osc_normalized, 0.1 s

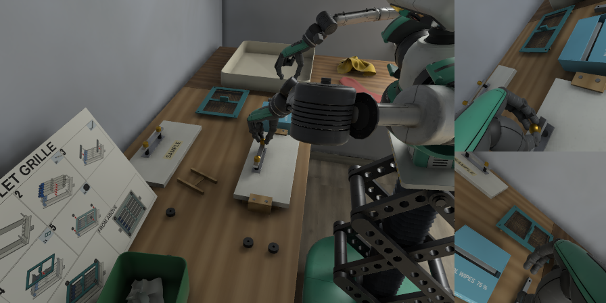R 410 -342 155, 0 -1 -100, 100 0 0, 34, tips 14 23 124, 24 71 126, 7 72 126, -10 40 66, -21 39 60. L 444 -9 77, -1 1 -100, -86 52 1, 9, tips 15 -34 124, 23 -59 125, 6 -58 125, -10 -41 57, -22 -41 51. Camera 334 862 638, 21 -79 -57, -97 -25 0

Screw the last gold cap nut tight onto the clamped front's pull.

[0.000, 0.000, 0.000, 0.000, 0.000, 0.000, 0.29, 0.000, 0.000, 0.000, 0.000, 0.000, 0.000, 0.000, 0.000, 0.000, 0.000, 0.000, 0.000, 0.000, 0.000, 0.000, 0.000, 0.000, 0.000, 0.000, 0.000, -0.208, 1.00, 0.000, 0.000, 0.000, 0.000, 0.000, 0.000, 0.000, 0.000, 0.000, 0.000, 0.000, 0.000, 0.000, 0.000, 0.000]
